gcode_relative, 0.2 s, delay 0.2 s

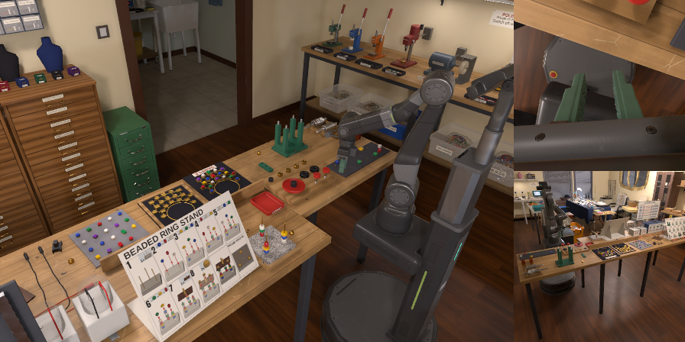R 327 36 128, 0 1 -100, 40 -92 -1, 27. Base. Camera -469 1263 1065, 61 -55 -56, -66 -75 1

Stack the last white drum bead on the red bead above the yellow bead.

G91 G1 X10.7 Y-53.3 Z-8.0
